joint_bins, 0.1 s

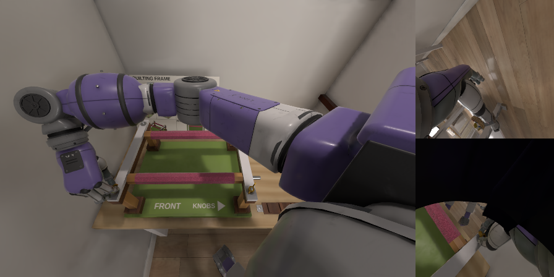R joints 100 7 -79 74 111 -99 -94, 411 57 961, 0 0 -100, -96 29 0, 7, tips 15 33 124, 24 54 125, 6 57 125, -10 43 56. L joints 15 26 -96 32 97 -33 74, -195 247 483, -65 -65 -40, 31 -70 64, 96, tips 15 12 123, 21 -106 124, 4 -106 125, -13 -107 122. Torso joints 445. Base. Head -40 50. Camera 140 -50 1325, 49 -42 -76, -64 -76 0

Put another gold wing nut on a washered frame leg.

128 128 128 128 127 128 128 0 128 128 128 128 128 128 128 128 128 128 128 128 128 128 128 128 128 128 128 255 128 128 128 128 128 128 128 128 128 128 128 128 128 128 128 128 128 128
